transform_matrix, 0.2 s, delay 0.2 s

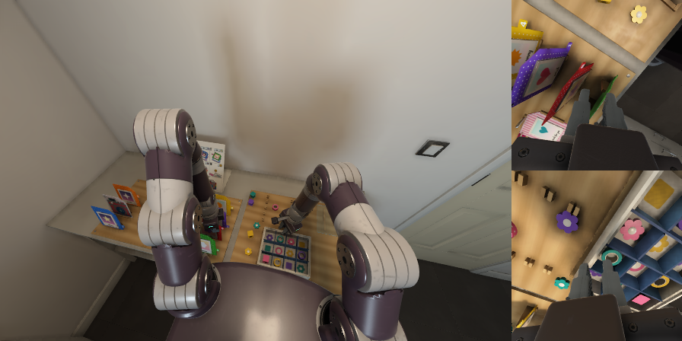R 381 -37 913, -3 21 -98, -77 -63 -11, 17. L 284 246 1020, 1 0 -100, -93 -36 -1, 20. Base. Camera 19 18 1709, 65 14 -74, 21 -98 0
right matrix: 0.636 -0.771 -0.028 0.381 -0.750 -0.627 0.210 -0.037 -0.180 -0.112 -0.977 0.913; gripper: 0.017
left matrix: 0.361 -0.933 0.007 0.284 -0.933 -0.361 0.001 0.246 0.002 -0.007 -1.000 1.020; gripper: 0.020
base: 0.000 0.000 0.000

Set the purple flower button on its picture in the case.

right matrix: 0.400 -0.916 0.013 0.420 -0.914 -0.398 0.074 -0.040 -0.062 -0.042 -0.997 0.908
left matrix: 0.361 -0.933 0.006 0.284 -0.933 -0.361 0.001 0.246 0.001 -0.006 -1.000 1.019
